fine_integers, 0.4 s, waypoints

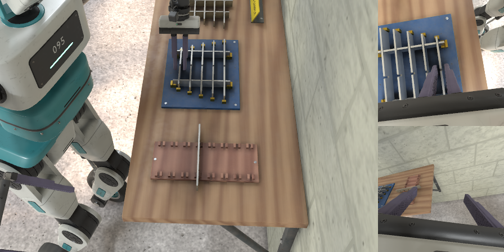R 360 -360 1076, 72 42 -55, 24 -89 -38, 128. L 299 359 853, 13 -34 -93, -94 -35 0, 20. Base. Camera 782 -628 1921, -26 56 -79, 92 40 -2
35973,-36006,107649,-24239,-764,-11442,12800,29858,35949,85269,23814,-16504,4470,1953,0,0,0

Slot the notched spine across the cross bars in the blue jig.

35960,-36037,107669,-24237,-761,-11443,12800,31441,33477,90549,23878,-16558,4393,1953,-2,1,1
